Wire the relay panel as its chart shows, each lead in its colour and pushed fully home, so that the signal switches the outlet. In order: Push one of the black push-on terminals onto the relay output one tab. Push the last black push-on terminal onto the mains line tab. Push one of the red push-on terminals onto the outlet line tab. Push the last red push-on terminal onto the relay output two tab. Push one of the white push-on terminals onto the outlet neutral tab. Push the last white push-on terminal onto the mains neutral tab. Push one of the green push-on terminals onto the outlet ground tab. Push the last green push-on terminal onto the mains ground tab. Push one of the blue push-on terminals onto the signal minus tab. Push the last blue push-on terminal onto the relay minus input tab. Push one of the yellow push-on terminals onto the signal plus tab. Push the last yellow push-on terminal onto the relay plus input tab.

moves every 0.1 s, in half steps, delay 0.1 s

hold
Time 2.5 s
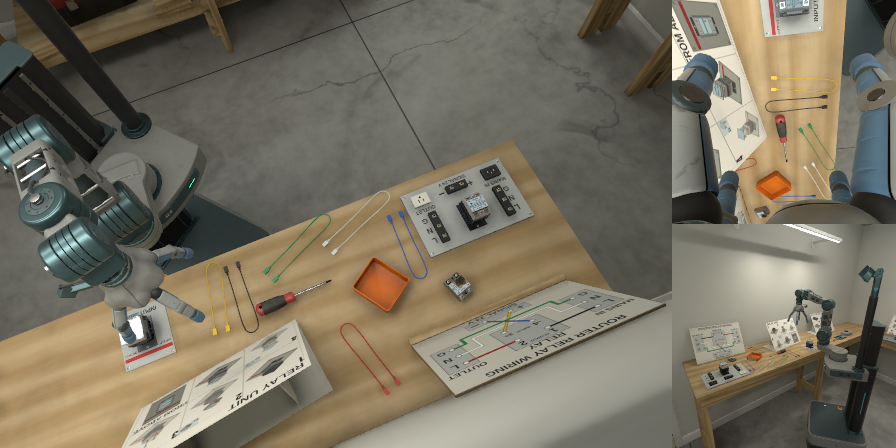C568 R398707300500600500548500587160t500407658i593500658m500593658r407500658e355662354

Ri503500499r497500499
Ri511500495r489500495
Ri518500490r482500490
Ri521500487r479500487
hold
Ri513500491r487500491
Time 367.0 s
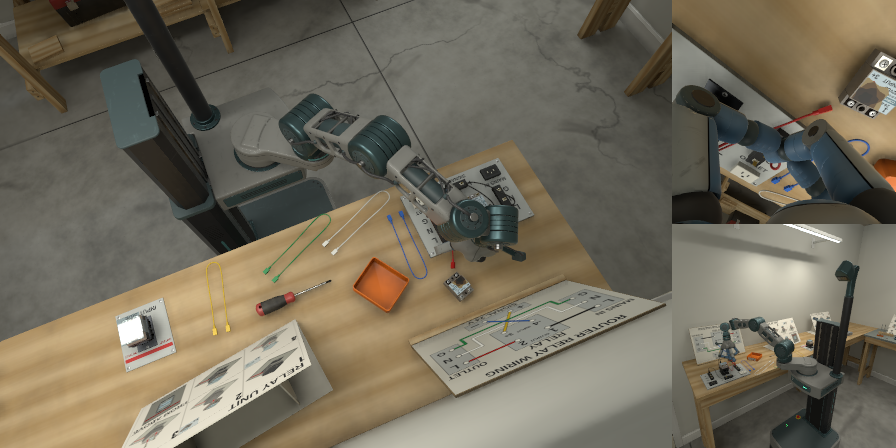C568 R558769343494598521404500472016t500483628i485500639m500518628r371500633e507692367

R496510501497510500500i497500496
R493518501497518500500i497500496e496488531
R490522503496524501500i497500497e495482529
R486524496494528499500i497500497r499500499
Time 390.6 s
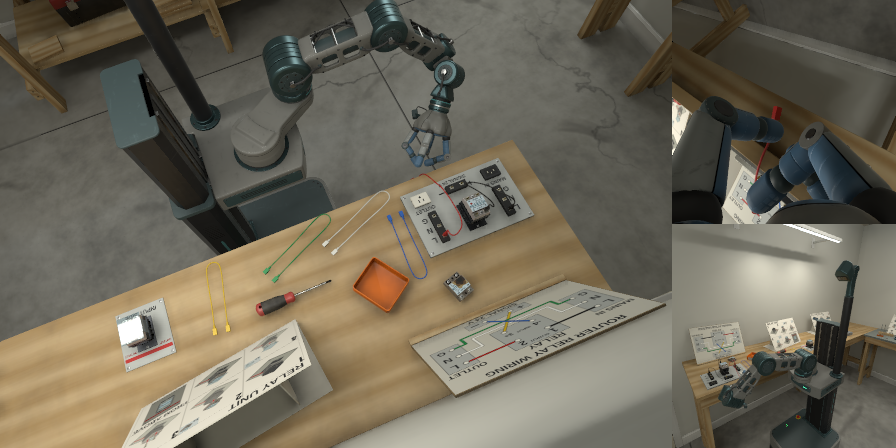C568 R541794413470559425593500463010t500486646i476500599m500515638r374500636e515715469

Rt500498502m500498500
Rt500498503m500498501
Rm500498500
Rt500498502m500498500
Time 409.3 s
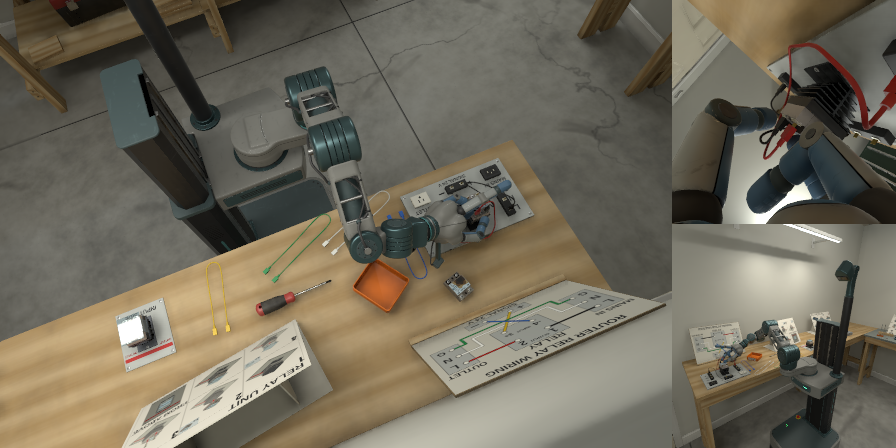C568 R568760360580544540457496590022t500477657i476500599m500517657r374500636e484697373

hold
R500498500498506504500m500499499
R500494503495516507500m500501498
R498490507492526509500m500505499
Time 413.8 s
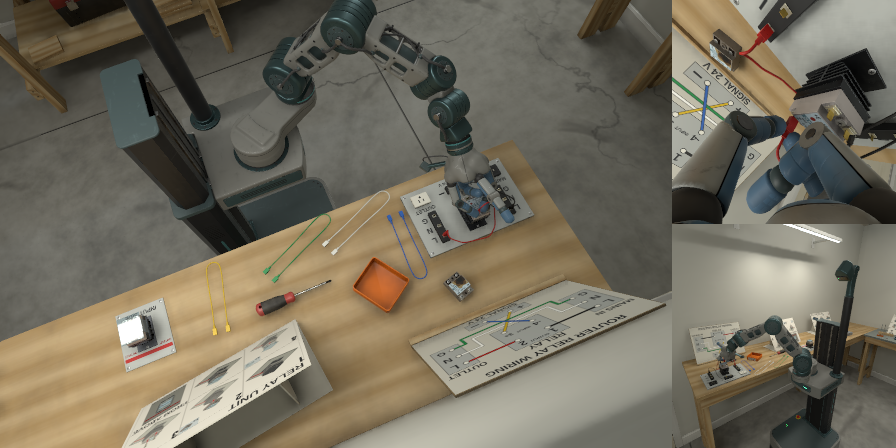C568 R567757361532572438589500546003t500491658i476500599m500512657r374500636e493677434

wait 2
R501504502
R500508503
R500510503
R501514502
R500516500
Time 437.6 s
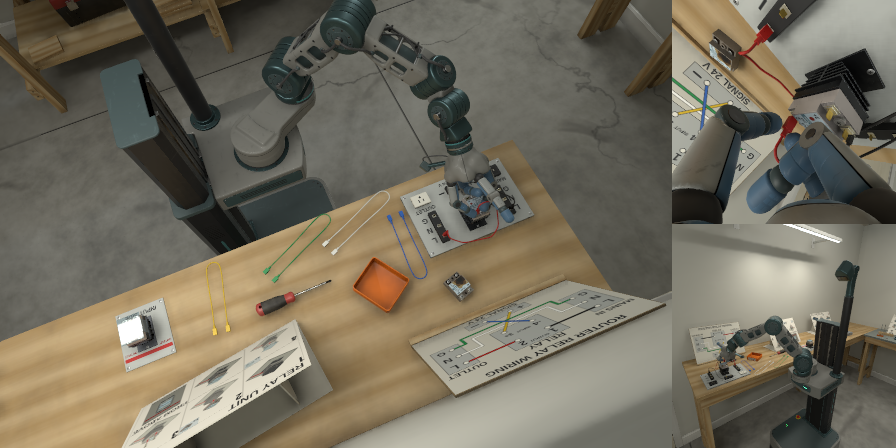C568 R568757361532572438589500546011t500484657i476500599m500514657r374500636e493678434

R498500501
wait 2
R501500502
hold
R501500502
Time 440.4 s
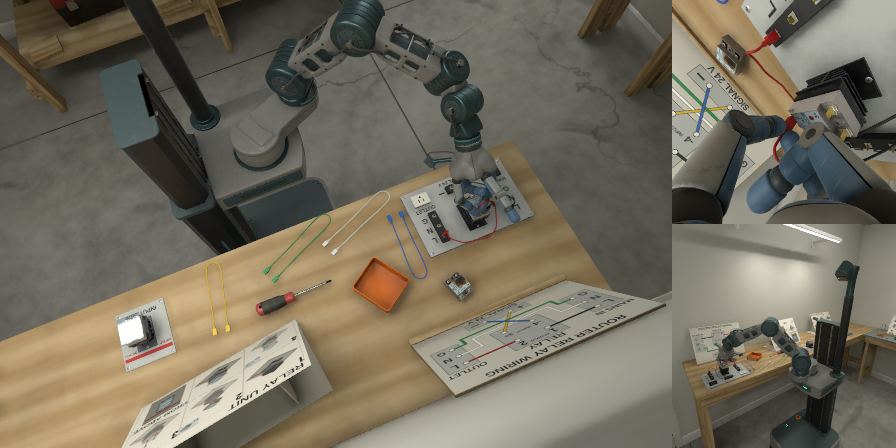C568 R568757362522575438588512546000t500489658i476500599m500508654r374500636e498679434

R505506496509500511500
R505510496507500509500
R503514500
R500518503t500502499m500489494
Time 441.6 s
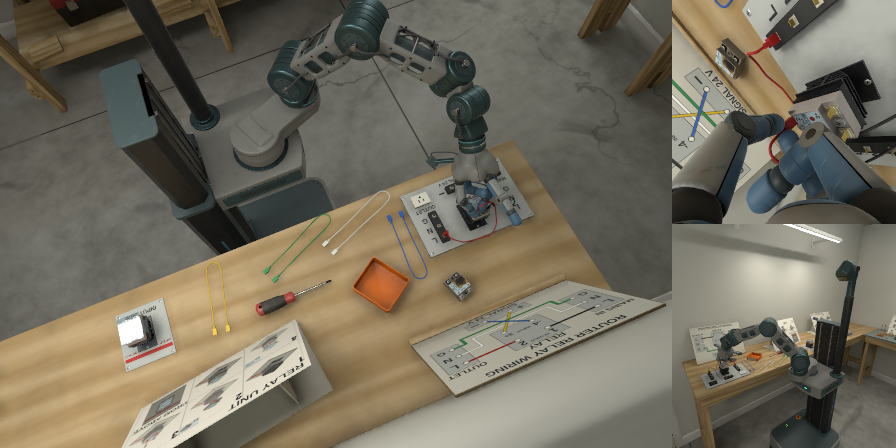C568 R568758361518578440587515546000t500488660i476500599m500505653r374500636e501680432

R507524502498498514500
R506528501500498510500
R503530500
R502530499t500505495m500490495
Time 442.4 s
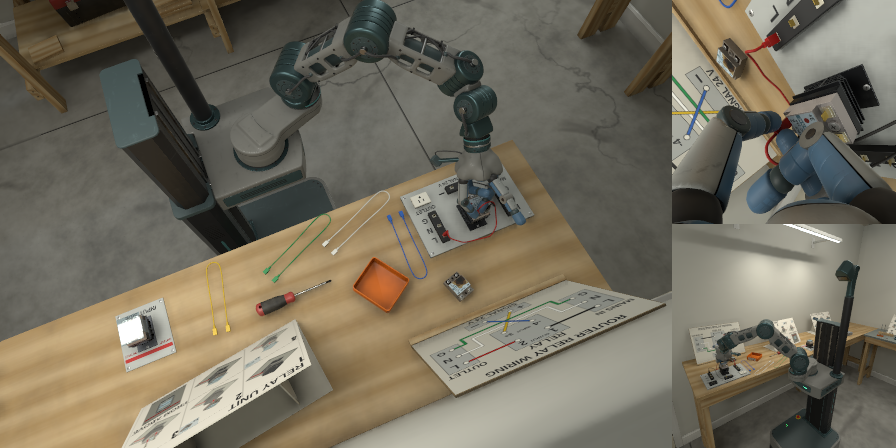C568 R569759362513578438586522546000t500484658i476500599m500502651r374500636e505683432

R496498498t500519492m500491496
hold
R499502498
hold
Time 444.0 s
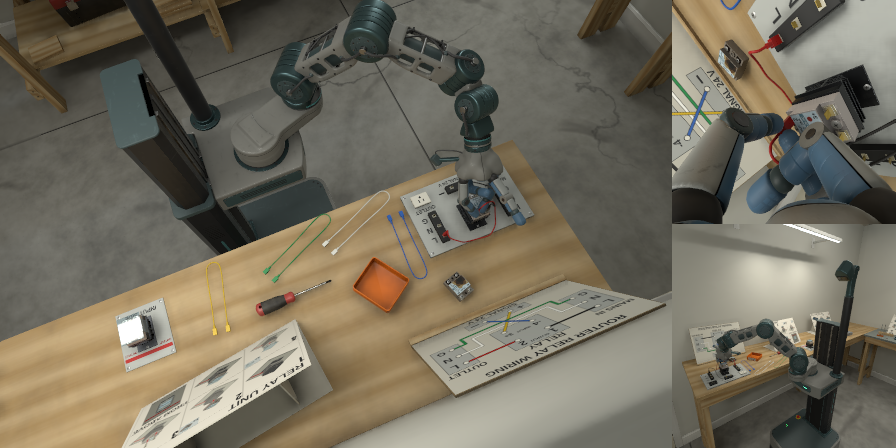C568 R569758362512579439586522546004t500484658i476500599m500507655r374500636e504682432

Rt500489499m500515506
Rt500494500m500515506
R503504500t500497501
hold
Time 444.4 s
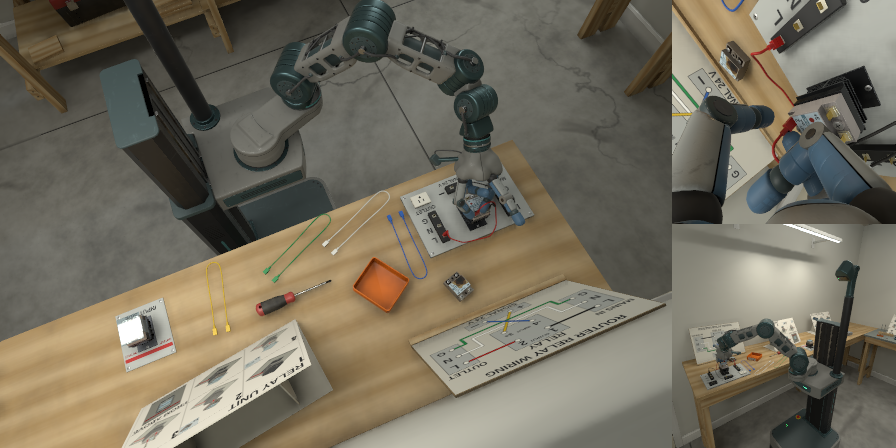C568 R568758361512578439586522546020t500473657i476500599m500511657r374500636e504682432

Rt500501501
Rm500512505
hold
Rt500501500m500511504
Rm500510504
Rm500509504
R504504502m500509504
R504502502m500508504
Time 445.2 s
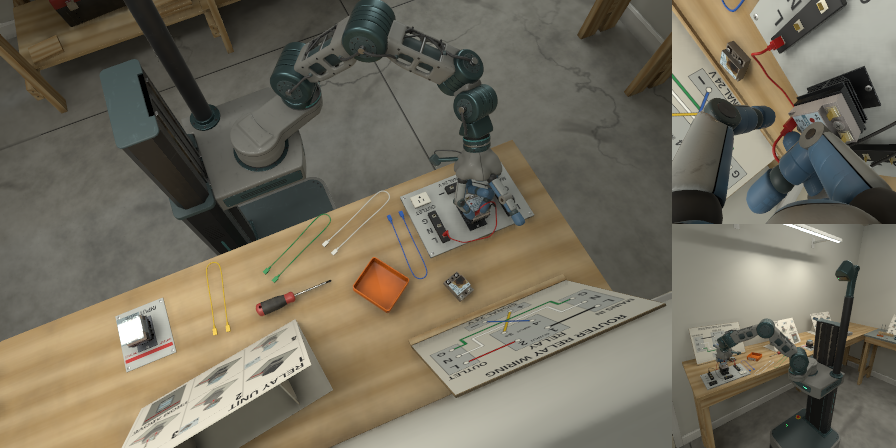C568 R568758361512578439586522546018t500475658i476500599m500512657r374500636e504682432

R502498503
R501494507
R499486511m500506502
R497476515m500503500
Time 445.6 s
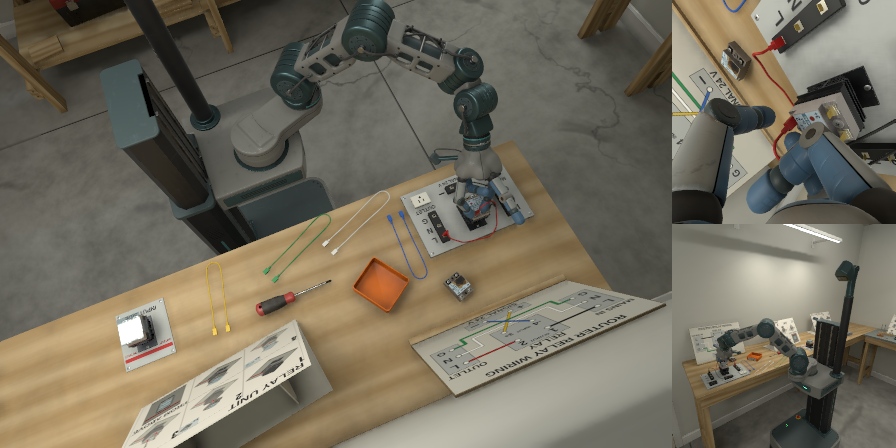C568 R568757362512579439586522546021t500475658i476500599m500515659r374500636e504681432

R489468519500502497500m500498498
R478462520502506496500t500501500m500495497
R459458522501514492500t500502500
R437456524503524485500m500497499
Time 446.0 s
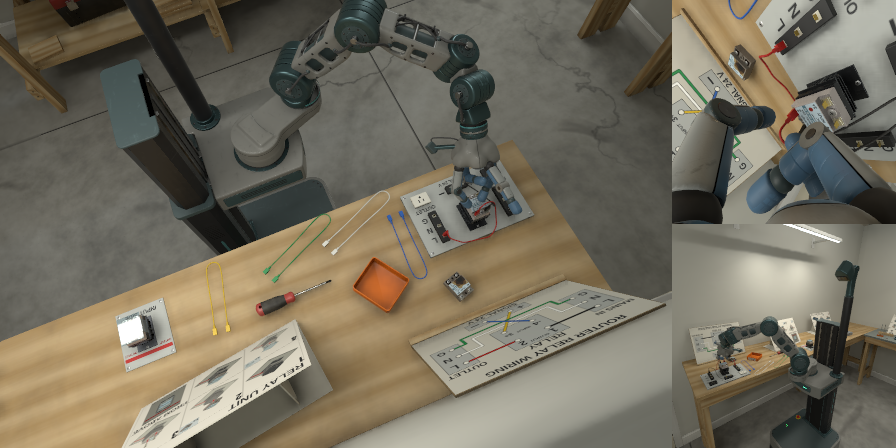C568 R565750366513579439588520544020t500475658i476500599m500514658r374500636e500678435

R420456525505530481500t500502499m500498500
R413454526505534478500
R423462523505530481500
R444474516503522488500
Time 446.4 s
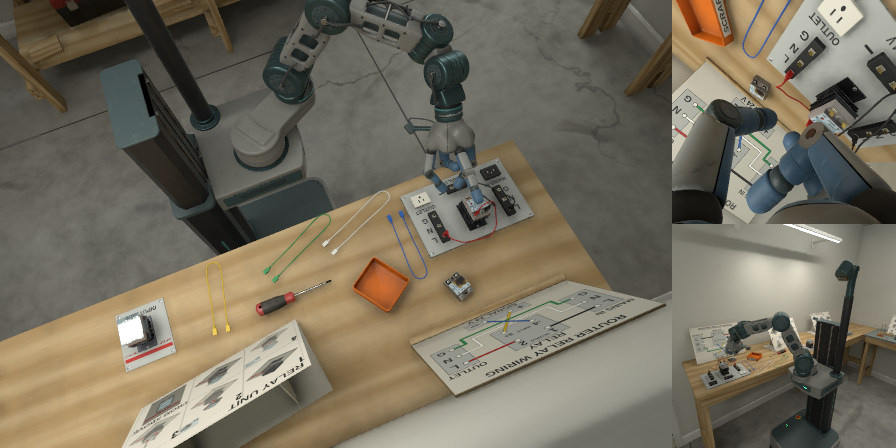C568 R549740371511579439597505525016t500477657i476500599m500512657r374500636e485671441

R468486508502514493500
R487494503
hold
hold
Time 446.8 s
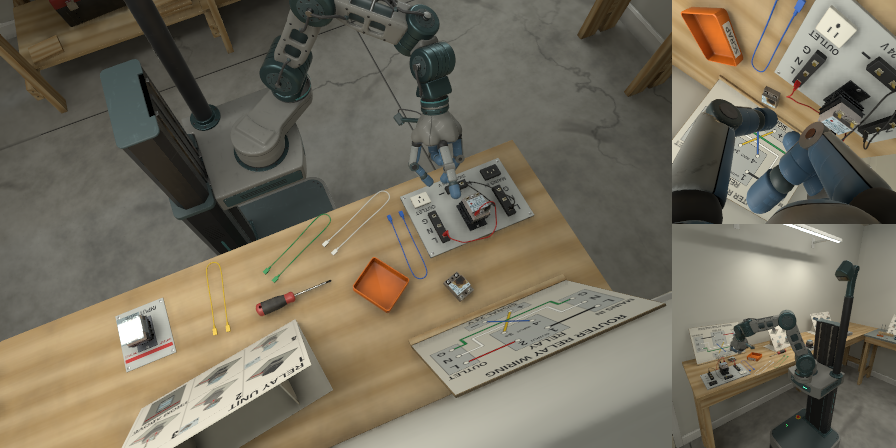C568 R542738373510579439599500516015t500477657i476500599m500512657r374500636e478668444

hold
R492502512499494498500t500490491i543500555m500517491r502500502
R480502526499486496500t500489476i622500556m500522470
R461500547498474491500t500491472i646500529
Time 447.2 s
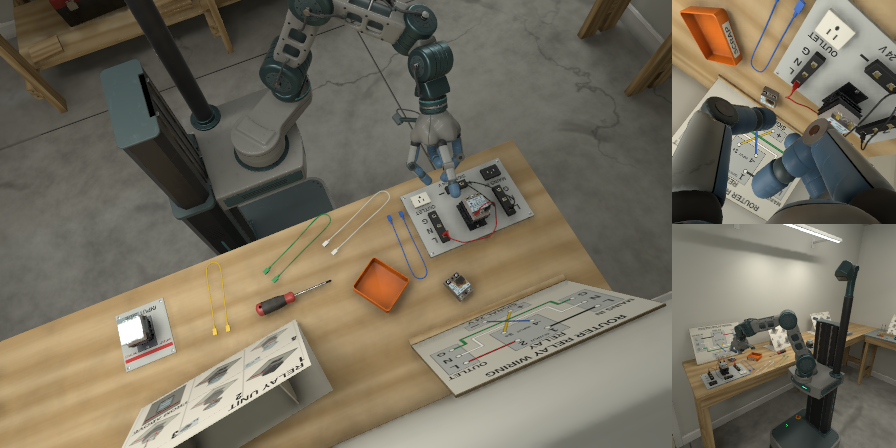C568 R541738375512579439598499519026t500473653i487500626m500518654r375500636e477667445

R446502561497462490500t500498480m500510478
R437502563495456491500t500506491m500497491
R438504554495454497500t500509497m500491497
R446506532493454508500t500512499m500487499
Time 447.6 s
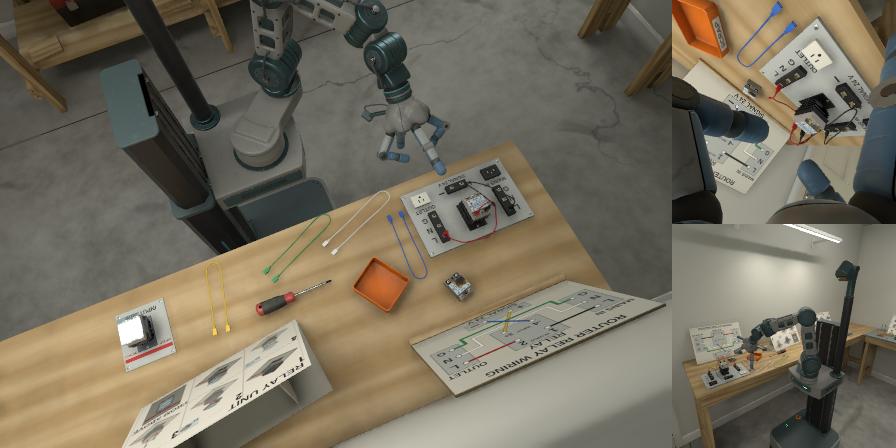C568 R531738387534575443589494545039t500471628i621500641m500530628r376500638e455662453

R453506509493452521500t500502499m500498499
R458504490494452528500t500505497i498500502m500493495r504500504
R459504481495452529500t500501499i500500499m500499499r500500501e484500505
R461504480494450528500t500506497i498500502m500492495r504500503
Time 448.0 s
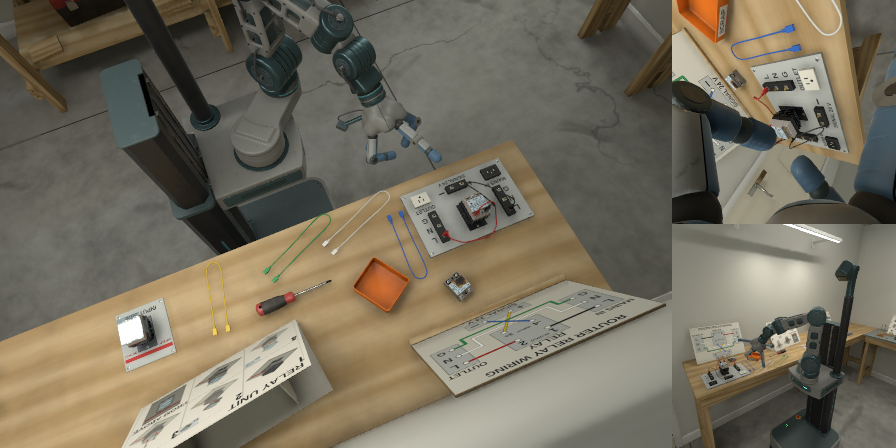C568 R521739388541578453568509573023t500479626i623500639m500521625r377500639e441661458

R459504481493448526500t500503502i501500499m500498503r498500498
R461504480493448526500t500500501m500499500r499500499
R461506480494448525500t500504498i498500502m500494497r503500503
R461504480495446522500t500501500i500500499m500499500r499500500e530500499
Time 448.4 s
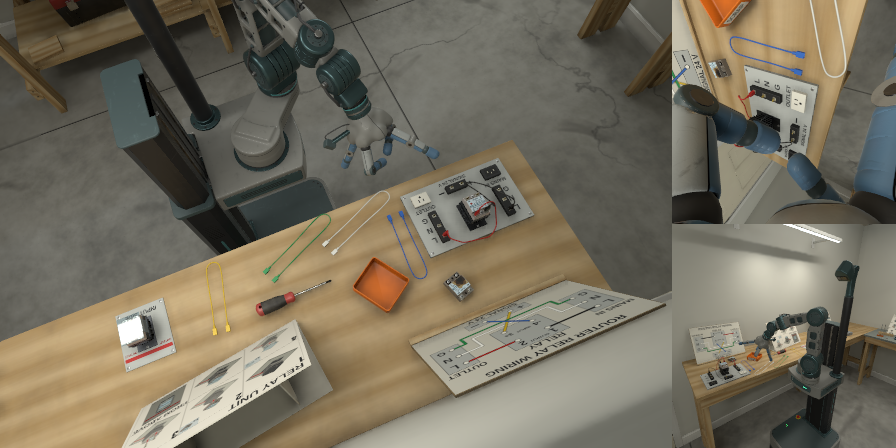C568 R513741385541584464532523592017t500482627i623500639m500518625r377500639e441661459

R461506480493446521500t500504498i498500502m500495498r504500504e537500496
R464506480492444519500t500499502i501500499m500501503r498500498
R461506480495444517500t500499502i502500498m500502503r498500498
R465504472498446517500i502500498e536500456
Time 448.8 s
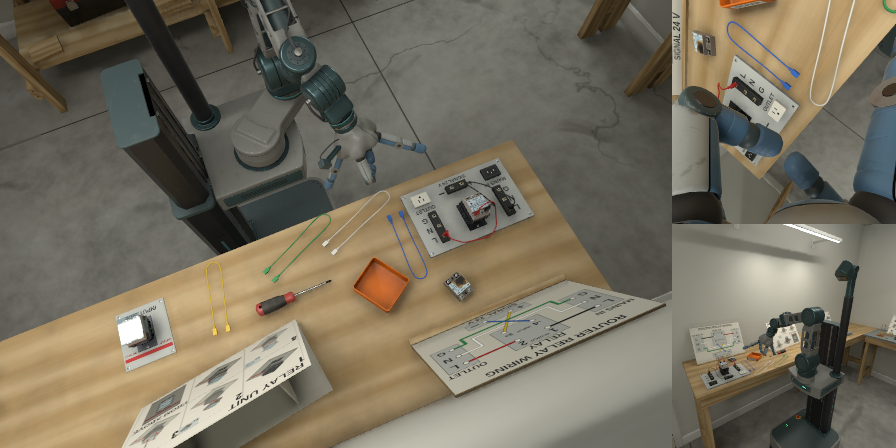C568 R505742381540588476490530595011t500485626i622500640m500514625r379500641e447661457

R475506459501450520500t500499501m500502502r498500498e544502440
R489504445504454525500e538506413
R496502434510460528500e520520390
R503502423514464530500e519544370
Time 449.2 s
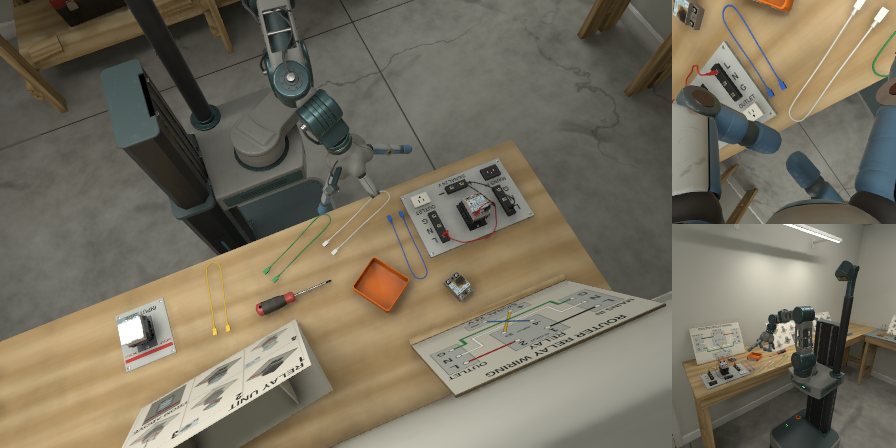C568 R500742372532594491453524585014t500483627i624500638m500517627r376500638e454662444

R509504419516466530500e541562362
R511504427514470527500e555556382
R509504444511480520500
R504500469506490511500
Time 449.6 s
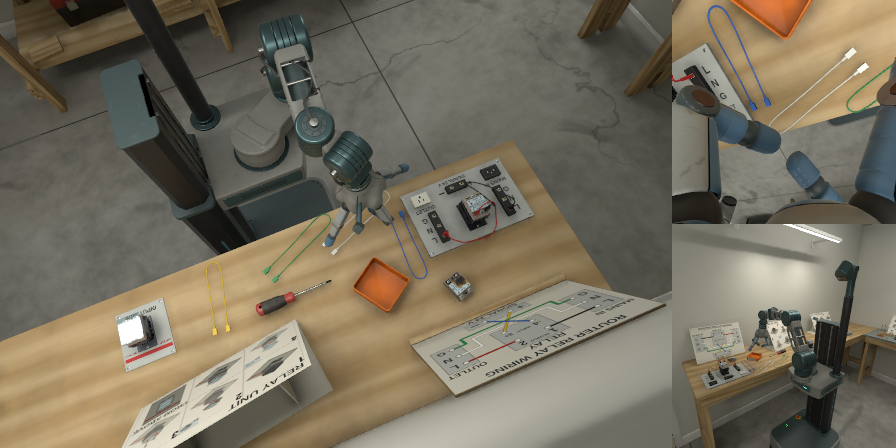C568 R501743357512599507431503572014t500483627i624500638m500517627r376500638e462672418

R501500489502496503500
hold
hold
hold
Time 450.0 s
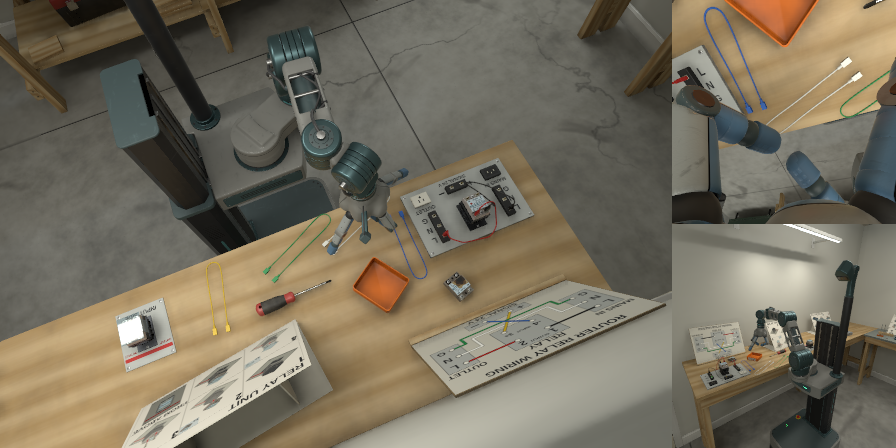C568 R501743355508599509429500570014t500483627i624500638m500517627r376500638e466674411

Ri496500504r495500495
Ri486500511
hold
Ri486500510
Ri485500509
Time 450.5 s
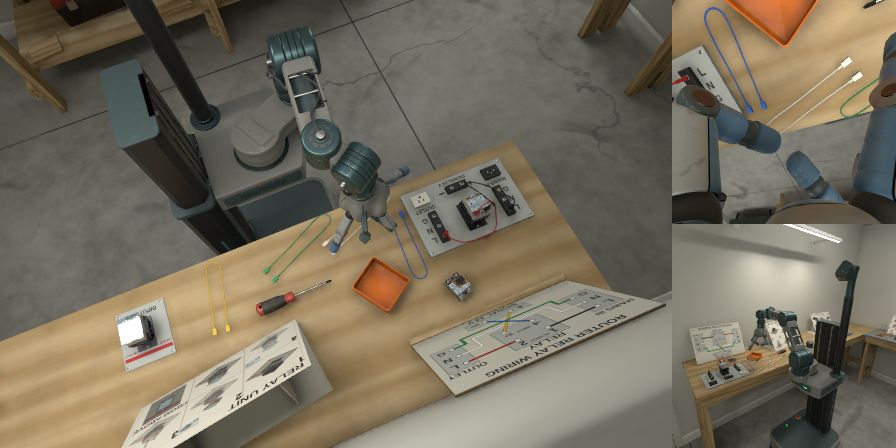C568 R501743355509599509429500570014t500483627i615500646m500517627r372500634e466674411

Ri485500509
Ri484500508
Ri484500507
Ri484500506
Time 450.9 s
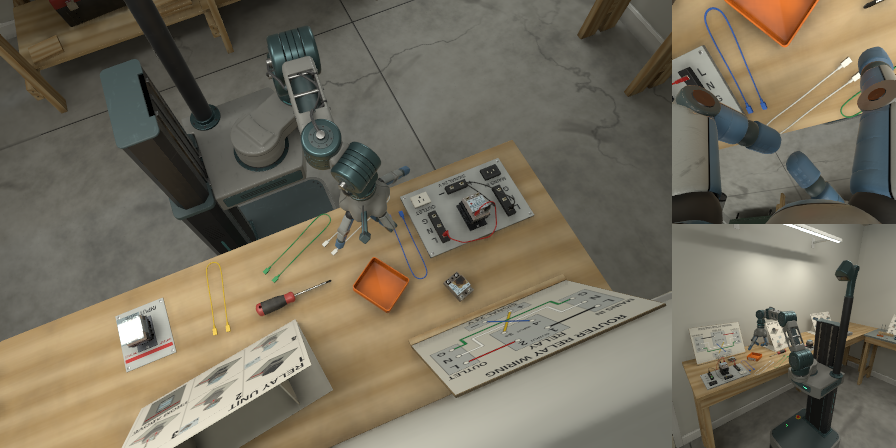C568 R501743355509599509429500570014t500483627i598500656m500517627r372500634e466674411

Ri484500505
Ri483500505
Ri483500504
Ri483500503
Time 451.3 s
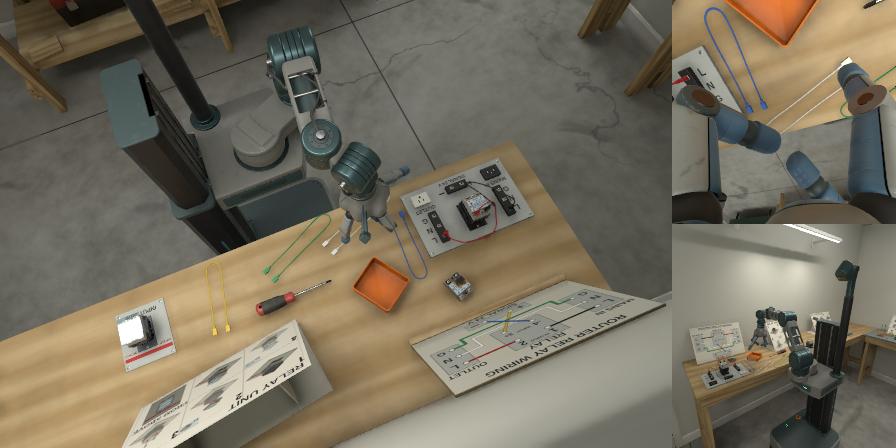C568 R501743355509599509429500570014t500483627i580500663m500517627r372500634e466674411

Ri483500502
R499500498500502500500i483500501
R499500498500508500500i483500500
R499500498501514502500i483500500
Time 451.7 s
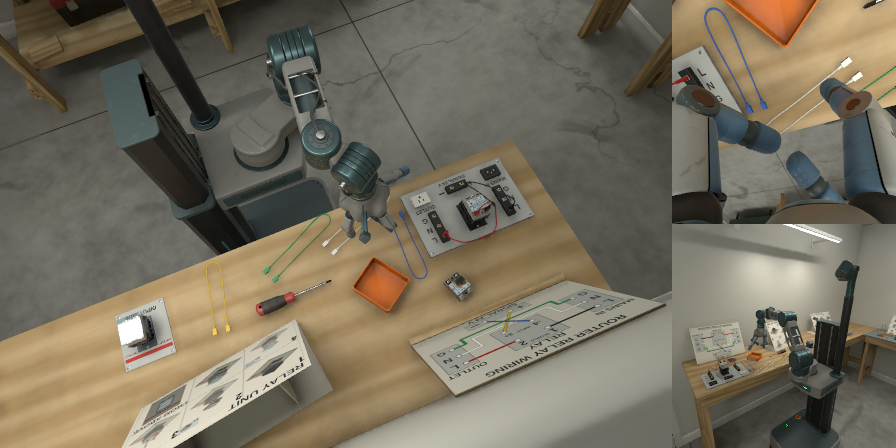C568 R501743355509599509429500570014t500483627i560500666m500517627r372500634e466674411

R502502499501520502500i483500499
R502502499501524502500i483500498
R500502500504530502500i483500497
R499504498504536502500i484500496e501500494
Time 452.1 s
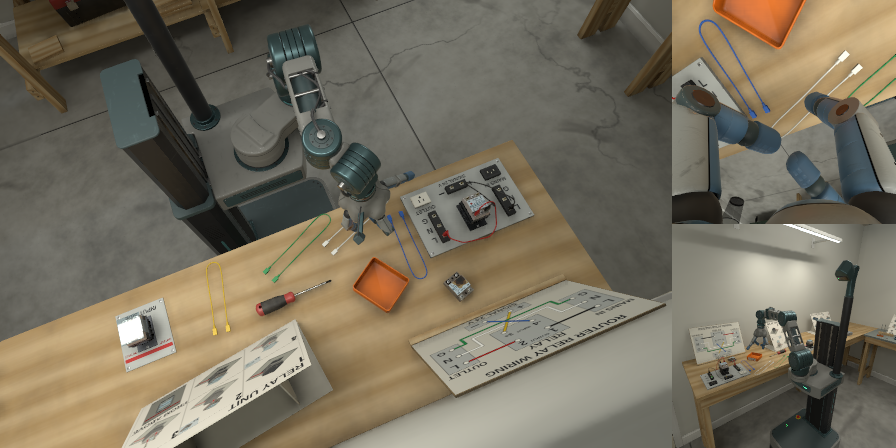C568 R501744354509599509439499579014t500483627i540500665m500517627r372500634e466674412

R499506496505542503500i484500496
R498504497505546503500i484500495
R499504498505550503500i484500494
R499508498505556503500i485500493e499500498
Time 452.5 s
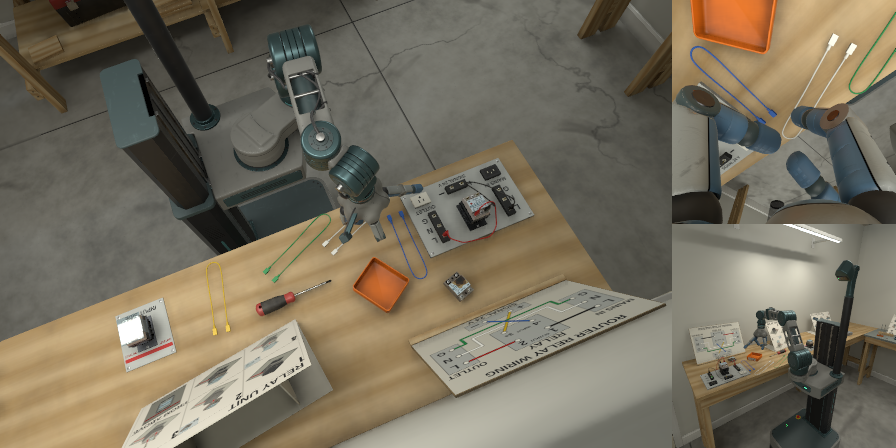C568 R501745354510599509466494594014t500483627i521500661m500517627r372500634e467673411

R498506497507562505500i485500493e499502496
R496506495508566504500i486500492
R498508494509570505500i486500491
R498510497509574505500i487500491e502498496
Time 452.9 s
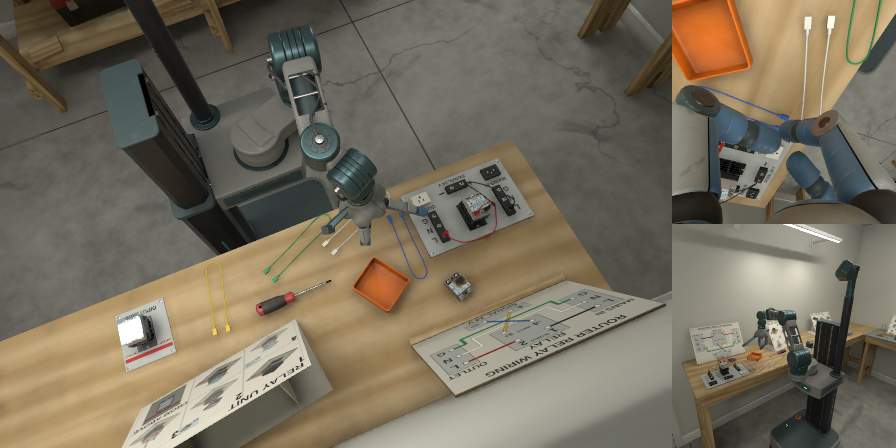C568 R500746353511599510510489599014t500483627i504500653m500517627r371500634e467672411

R495510497509578505500i487500490e499500496
R495508497511580507500i488500490e502496499
R495508494512584508500i489500489e503494498
R496510495512588508500i491500491e503496498
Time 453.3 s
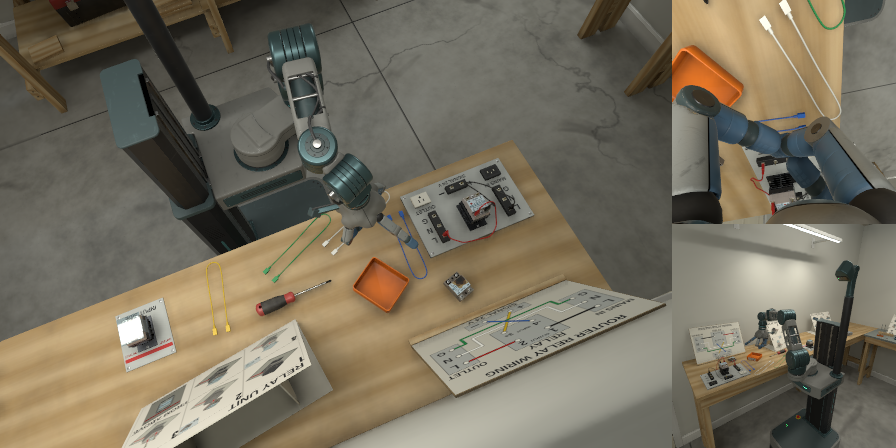C568 R499748352512599510562484577015t500483627i489500642m500517627r371500634e467672410

R492512496512590508500i493500492e502496499
R492512496512592508500i495500493e502494499
R492510493512594508500i496500493e502492499
R491512495513596510500i496500494e502496496
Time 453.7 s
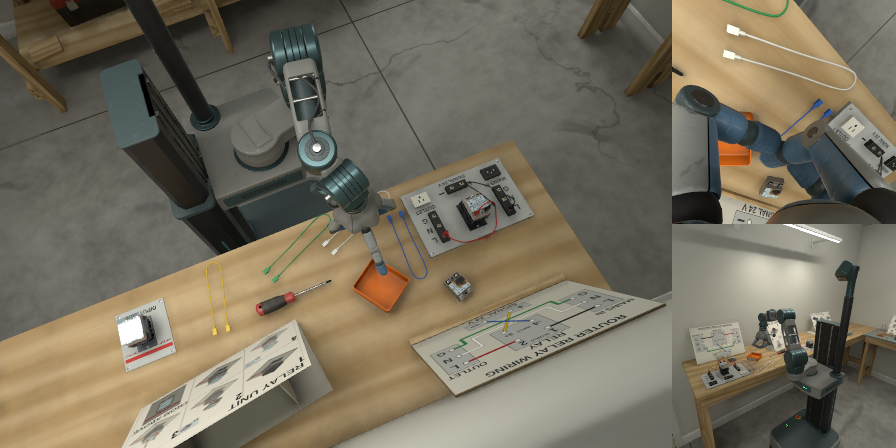C568 R498751351513599510598486513015t500483627i482500634m500517628r371500634e468670410

R492512496513596510500i496500493
R491512495513598510500i497500493
R489512496513600510500i497500494
R488514497513600510500i498500494
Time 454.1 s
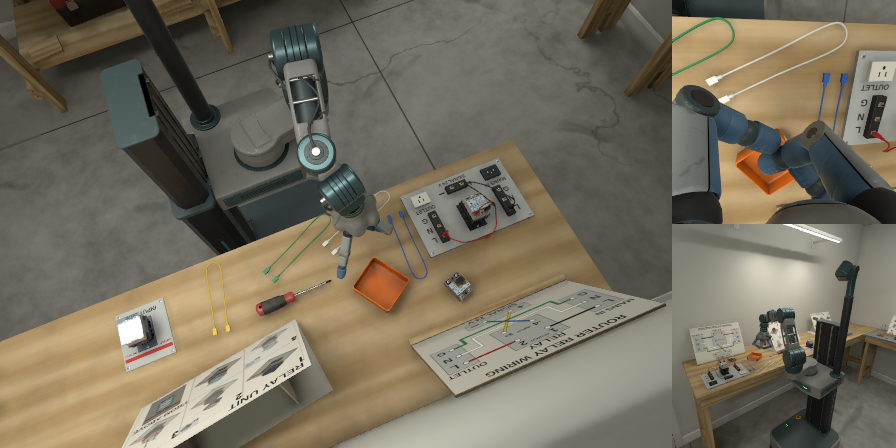C568 R496753350513599510588493452015t500483627i479500629m500517628r371500634e468669409

R488514497513598510500i498500494
R488512497513598510500i498500494
R489512496513598510500i498500494
R488512497513598510500i499500494
